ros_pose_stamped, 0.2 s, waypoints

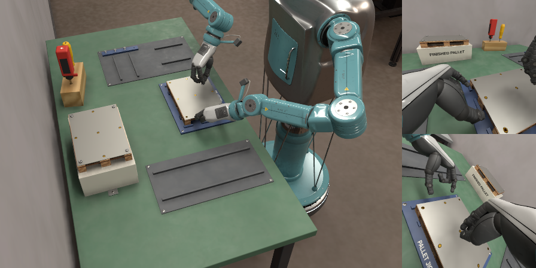R 457 4 98, 0 0 -100, 91 42 0, 1, tips 16 37 124, 23 51 125, 6 55 125. L 488 151 55, 0 -67 -74, -100 0 0, 44, tips 15 -7 125, 15 -87 126, 7 -44 74. Base. Camera 864 1145 1016, -24 -67 -70, -94 33 0
right_pose: {position: {x: 0.4574, y: 0.0039, z: 0.0979}, orientation: {x: -0.536, y: -0.844, z: 0.000, w: 0.001}}
right_gripper: {position: 0.0011}
right_thumb: {thumb_x: 0.0155, thumb_y: 0.0369, thumb_z: 0.1241}
right_index: {index_x: 0.0235, index_y: 0.0510, index_z: 0.1254}
right_middle: {middle_x: 0.0058, middle_y: 0.0551, middle_z: 0.1251}
left_pose: {position: {x: 0.4879, y: 0.1507, z: 0.0549}, orientation: {x: 0.660, y: -0.660, z: 0.254, w: 0.254}}
left_gripper: {position: 0.0435}
left_thumb: {thumb_x: 0.0151, thumb_y: -0.0070, thumb_z: 0.1247}
left_index: {index_x: 0.0152, index_y: -0.0872, index_z: 0.1255}
left_middle: {middle_x: 0.0065, middle_y: -0.0437, middle_z: 0.0743}
base: {forward: 0.0000, left: 0.0000, turn_left: 0.000}

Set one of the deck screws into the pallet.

right_pose: {position: {x: 0.4224, y: 0.0935, z: 0.0894}, orientation: {x: -0.537, y: -0.844, z: 0.001, w: 0.004}}
right_gripper: {position: 0.0000}
right_thumb: {thumb_x: 0.0155, thumb_y: 0.0420, thumb_z: 0.1226}
right_index: {index_x: 0.0229, index_y: 0.0496, index_z: 0.1247}
right_middle: {middle_x: 0.0057, middle_y: 0.0512, middle_z: 0.1234}
left_pose: {position: {x: 0.4879, y: 0.1507, z: 0.0543}, orientation: {x: 0.659, y: -0.659, z: 0.260, w: 0.250}}
left_gripper: {position: 0.0434}
left_thumb: {thumb_x: 0.0149, thumb_y: -0.0067, thumb_z: 0.1247}
left_index: {index_x: 0.0152, index_y: -0.0875, index_z: 0.1255}
left_middle: {middle_x: 0.0066, middle_y: -0.0437, middle_z: 0.0739}
base: {forward: 0.0002, left: -0.0003, turn_left: 0.000}
